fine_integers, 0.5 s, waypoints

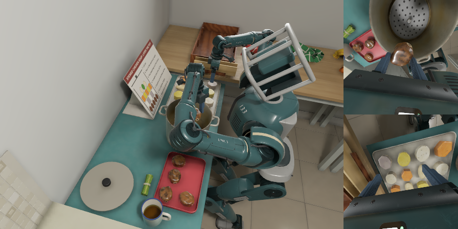R 277 -364 160, 0 0 -100, 0 100 0, 110. L 311 59 243, -14 12 -98, -64 -77 0, 53. Base. Camera 252 782 985, 16 -67 -73, -97 -26 3
27744,-36402,15955,5,31414,-1,11000,31086,5888,24313,-28785,10464,2669,5332,0,0,0

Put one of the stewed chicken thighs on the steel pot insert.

27751,-36365,15968,4,31414,-2,11000,31291,5712,10404,-27209,13713,2447,4968,-22,-7,1
